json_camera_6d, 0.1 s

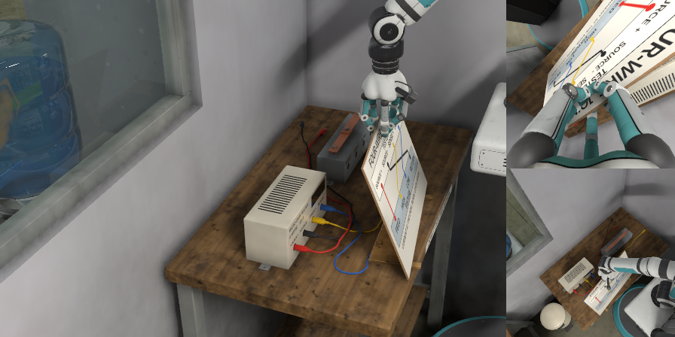R 306 -94 1685, 8 85 52, -89 -18 43, 13, tips 0 -6 145, 11 -5 148, 9 15 147, -9 17 148, -11 -1 147. Base. Camera 1069, -5 -86 -51
{"arm": {"position": [0.306, -0.094, 1.685], "rotation": [-0.458, 0.493, -0.740, -0.886, -0.181, 0.428], "gripper": 0.013, "thumb": [0.000, -0.006, 0.145], "index": [0.011, -0.005, 0.148], "middle": [0.009, 0.015, 0.147], "ring": [-0.009, 0.017, 0.148], "little": [-0.011, -0.001, 0.147]}, "base": [0.000, 0.000, 0.000]}

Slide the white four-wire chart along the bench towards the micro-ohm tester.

{"arm": {"position": [0.289, -0.073, 1.653], "rotation": [-0.482, 0.481, -0.733, -0.874, -0.199, 0.444], "gripper": 0.000, "thumb": [0.000, -0.003, 0.144], "index": [0.009, 0.002, 0.146], "middle": [0.007, 0.009, 0.144], "ring": [-0.007, 0.010, 0.144], "little": [-0.006, 0.000, 0.144]}, "base": [0.000, 0.000, 0.000]}
